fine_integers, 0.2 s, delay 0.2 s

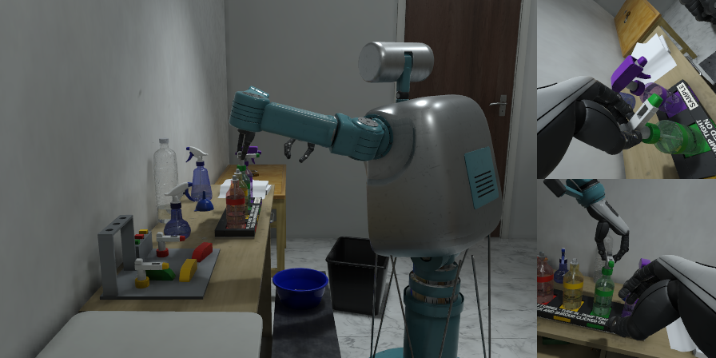R 515 42 950, -4 64 -77, 82 47 34, 32, tips 15 24 124, 21 70 125, 4 71 125. L 611 210 967, 13 19 -97, -84 54 -1, 12, tips 16 -34 124, 23 -61 125, 7 -61 125. Base. Camera -570 1292 1225, 68 -70 -21, -72 -70 -2
51484,4191,94958,-12115,-23792,-8285,3175,1508,2351,12423,2142,6982,12536,400,7069,12548,61126,20987,96712,-14068,25717,1511,1167,1571,-3414,12402,2312,-6093,12508,699,-6069,12455,0,0,0

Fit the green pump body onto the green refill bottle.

51493,4212,94998,-12113,-23800,-8282,3176,1501,2337,12424,2140,7001,12540,403,7075,12544,61037,21345,96608,-4951,28715,435,0,1731,-5131,11774,2183,-5185,12212,628,-5220,12098,-1,5,-2
